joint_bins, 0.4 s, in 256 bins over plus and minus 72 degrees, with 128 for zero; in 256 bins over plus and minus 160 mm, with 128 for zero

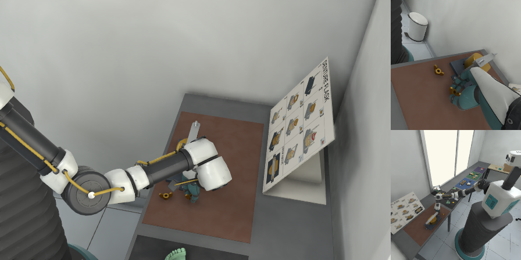R joints 17 34 70 69 -83 -80, 434 -393 27, 0 0 -100, 40 92 0, 11, tips 15 34 124, 24 60 125, 7 61 125, -10 40 60, -21 39 54. Torso joints 445. Base. Camera -143 -955 999, 54 52 -66, 72 -69 4

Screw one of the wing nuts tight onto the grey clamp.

107 141 167 122 151 191 0 129 130 128 128 128 128 127 127 128 128 129 126 128 128 126 128 128 128 128
